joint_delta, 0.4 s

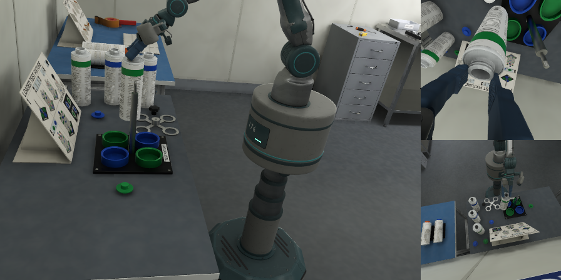R joints 22 21 112 0 10 -1, 619 -243 1117, 56 -23 -80, 37 93 0, 43. Torso joints 254. Base. Camera 1097 1118 1584, -48 -74 -48, -87 47 15

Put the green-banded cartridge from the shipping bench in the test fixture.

R439579416503501498490 B500500500
